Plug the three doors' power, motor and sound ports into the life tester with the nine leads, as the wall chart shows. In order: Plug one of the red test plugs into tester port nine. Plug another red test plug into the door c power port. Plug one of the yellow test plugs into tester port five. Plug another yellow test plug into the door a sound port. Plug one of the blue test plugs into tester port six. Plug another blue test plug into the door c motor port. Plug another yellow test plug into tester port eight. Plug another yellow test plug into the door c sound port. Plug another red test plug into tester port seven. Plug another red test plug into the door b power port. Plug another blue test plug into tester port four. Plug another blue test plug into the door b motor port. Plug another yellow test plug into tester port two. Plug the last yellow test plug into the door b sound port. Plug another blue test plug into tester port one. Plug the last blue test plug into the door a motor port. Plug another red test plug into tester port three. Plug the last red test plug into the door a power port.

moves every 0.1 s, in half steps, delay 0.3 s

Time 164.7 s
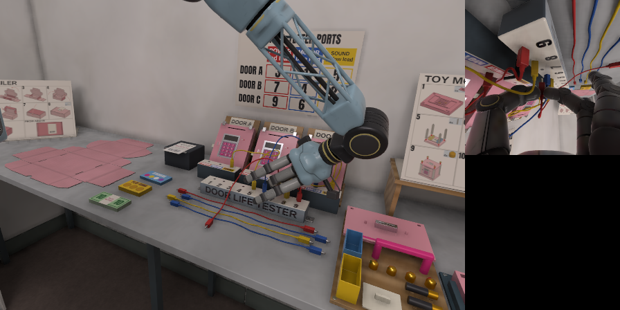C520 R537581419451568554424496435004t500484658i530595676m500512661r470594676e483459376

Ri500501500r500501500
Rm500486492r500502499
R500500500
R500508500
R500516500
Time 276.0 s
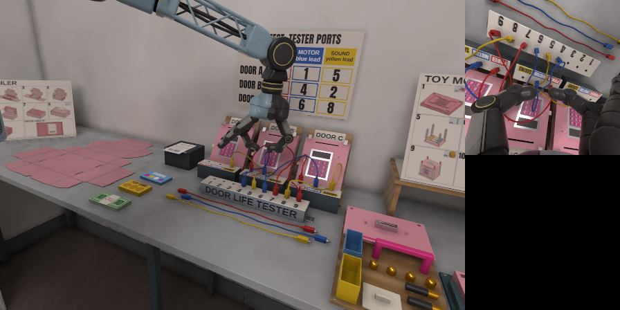C520 R524564439496600501402495518020t500477658i530625657m500521660r470624657e425459397

R452508489486534508500
R450508487486534511500
R450512487487534512500
R453518488487536512500
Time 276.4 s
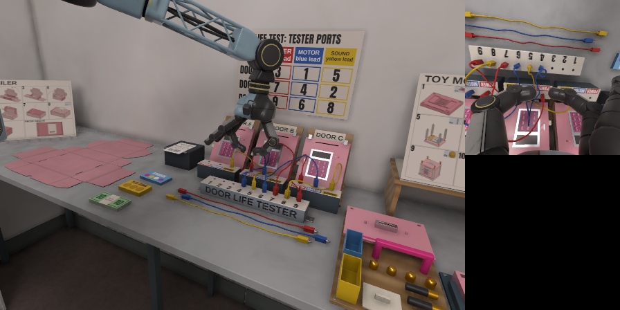C520 R514565437490599493411494545020t500477658i530625657m500521660r470624657e419461398

R452520486488536514500
R450520487490534513500
R452520486491534514500
R450522487492536516500
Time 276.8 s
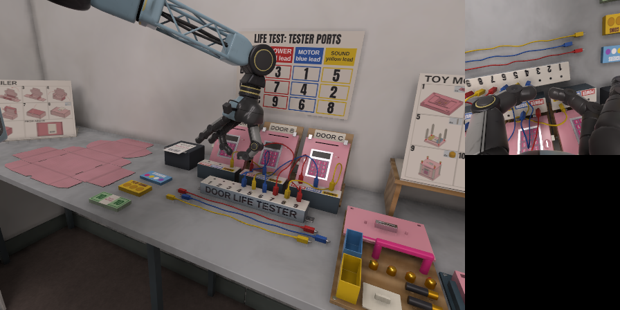C520 R503569434480597487426494567020t500477658i530625657m500521660r470624657e418463398

R453522488492536516500
R452522486495534516500e498506501
R450520487495534516500
R451522485495536516500
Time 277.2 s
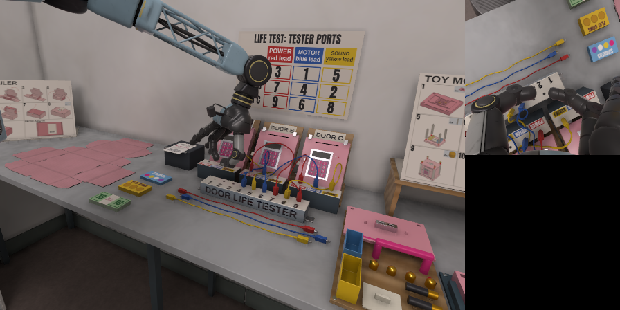C520 R492573432467594488448492585020t500477658i530625657m500521660r470624657e417463398

R452522486498536517500
R451522485499534518500
R451526485499534518500
R452530483500536517500
